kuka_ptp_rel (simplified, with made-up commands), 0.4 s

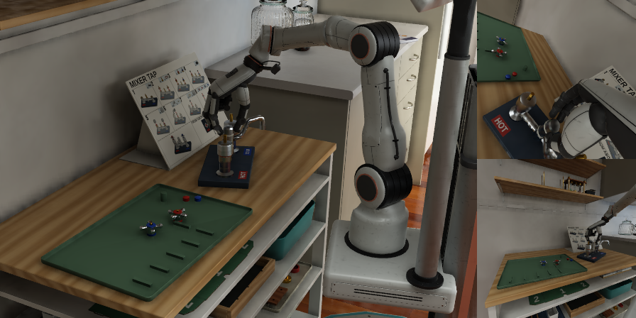R joints 42 6 100 17 75 -102, 530 -250 139, 0 -1 -100, 91 42 -1, 32, tips 21 40 176, 34 93 178, 9 93 178, -14 57 93, -30 55 84. Torso joints 296. Base. Camera 106 1601 857, 19 -90 -40, -98 -21 1

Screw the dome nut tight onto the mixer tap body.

PTP_REL {A1 -1.00, A2 13.04, A3 -16.87, A4 -15.06, A5 30.30, A6 -36.48}
GRIP(32.3)
